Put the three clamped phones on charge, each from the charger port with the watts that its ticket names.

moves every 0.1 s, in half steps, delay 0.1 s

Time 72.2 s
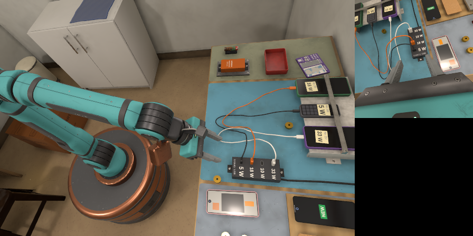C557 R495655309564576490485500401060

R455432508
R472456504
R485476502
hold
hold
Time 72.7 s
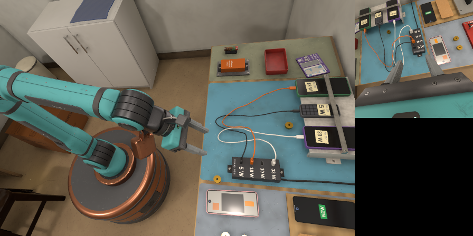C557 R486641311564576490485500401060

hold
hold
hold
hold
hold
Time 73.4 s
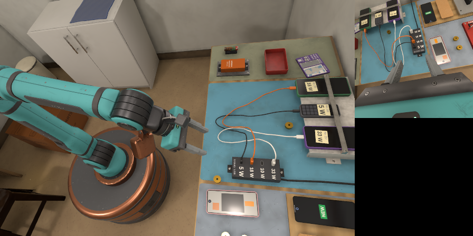C557 R486641311564576490485500401060

done
